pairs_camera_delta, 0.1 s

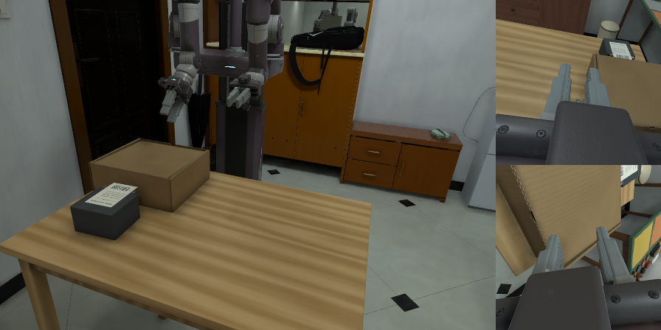R -264 -166 1106, -28 91 -30, -22 -36 -90, 42. L -43 -198 1039, -35 58 -73, -93 -17 32, 20. Base. Camera 510, 4 -91 -41

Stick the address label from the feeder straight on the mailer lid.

R: position x=+0 y=+0 z=+0 | L: position x=+0 y=+0 z=+0 | base forward=+29 left=+0 turn_left=+0.0
